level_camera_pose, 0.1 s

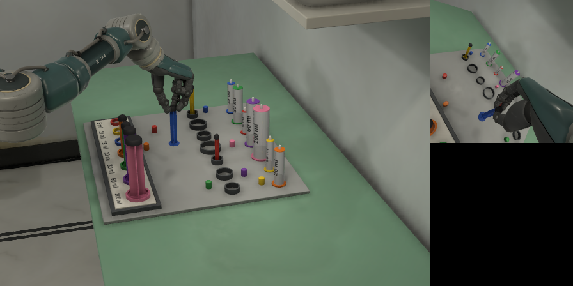R -107 649 1436, 1 100 0, 77 -1 63, 8, tips 15 35 124, 24 57 125, 6 58 125, -10 43 56, -22 42 51. Camera 805, -1 46 89, 100 2 0
R473662609501600500577499563008t500500500i500500500m500500500r500500500l500500500

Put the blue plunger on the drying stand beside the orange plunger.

R463664619501600500577499563000t500510497i499496499m500494498r500499500l501500500
